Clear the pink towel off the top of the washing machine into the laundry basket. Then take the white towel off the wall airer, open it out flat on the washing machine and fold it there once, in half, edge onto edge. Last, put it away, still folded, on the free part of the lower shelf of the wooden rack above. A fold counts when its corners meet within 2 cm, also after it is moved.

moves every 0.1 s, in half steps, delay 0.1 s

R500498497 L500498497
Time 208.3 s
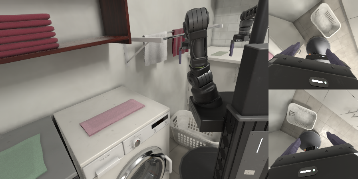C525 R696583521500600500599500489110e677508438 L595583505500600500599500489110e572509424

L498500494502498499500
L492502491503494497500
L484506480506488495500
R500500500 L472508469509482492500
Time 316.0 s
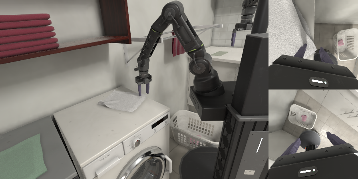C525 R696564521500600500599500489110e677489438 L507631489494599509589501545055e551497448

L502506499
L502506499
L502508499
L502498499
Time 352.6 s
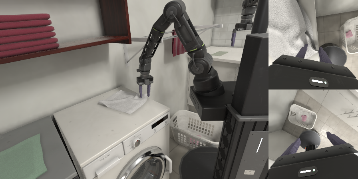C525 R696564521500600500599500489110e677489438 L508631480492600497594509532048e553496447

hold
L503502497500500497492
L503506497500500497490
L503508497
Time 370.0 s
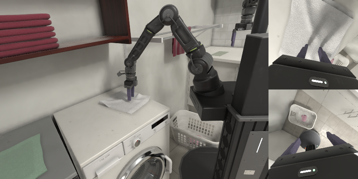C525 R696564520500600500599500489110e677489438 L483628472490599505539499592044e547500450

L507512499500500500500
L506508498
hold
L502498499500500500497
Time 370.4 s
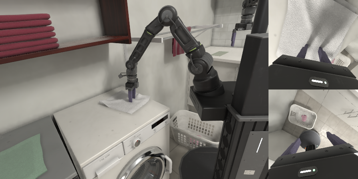C525 R696564521500600500599500489110e677489438 L485632471490599505540500592044e546501451

L502498499500500500490
hold
hold
hold
L502498499500500500497
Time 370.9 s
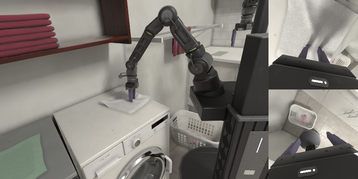C525 R696564520500600500599500489110e677489438 L484632471490599505540500592034e546501451

hold
hold
L502498499500500500490
L502498499500500500490
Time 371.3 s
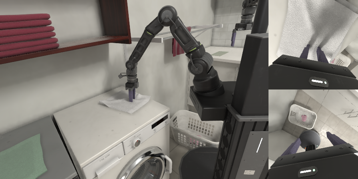C525 R696564520500600500599500489110e677489438 L484632471490599505540500592027e545501451

hold
hold
L503500500500500500490
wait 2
L502498499
hold
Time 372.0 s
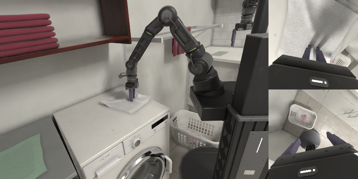C525 R696564520500600500599500489110e677489438 L485632472491599504540500592018e545501452

hold
L502498499501500502494
L502498499501500502494
L502500499500500500500
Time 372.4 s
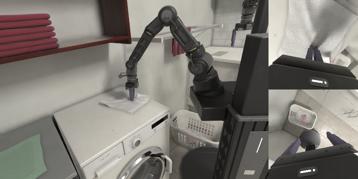C525 R696564520500600500599500489110e677489438 L484632472490599505540500592006e546501451

L502500499
hold
L502498499500500500490
hold
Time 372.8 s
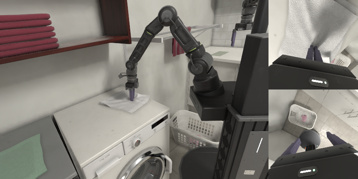C525 R696564520500600500599500489110e677489438 L484632472490599505540500592006e546501451

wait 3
L500498497
L499498496
L498498491
L497498490
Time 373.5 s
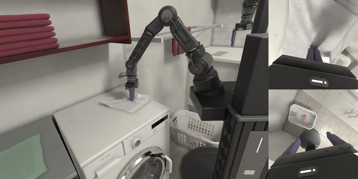C525 R696564521500600500599500489110e677489438 L484631471490599505540500592005e545501451

L493496488
L491496486
L494496487
L495496488
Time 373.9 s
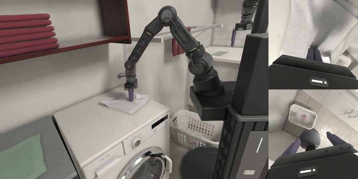C525 R696564520500600500599500489110e677489438 L483631469491599505540500592005e545501451

L495496491
hold
L500498497
hold
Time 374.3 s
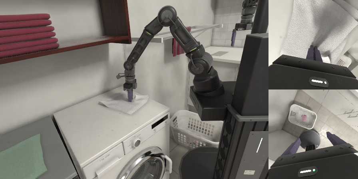C525 R696564520500600500599500489110e677489438 L482631467490599505540500592005e545502451

hold
L500496500
L498496501
L497498505
L494498508
L492496509
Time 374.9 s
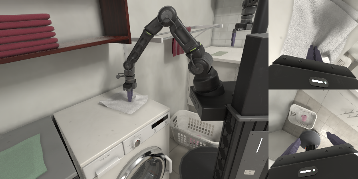C525 R696564520500600500599500489110e677489438 L481631468490599505540500592005e545502451

L490496510
L492496509
L492496509
L495496507
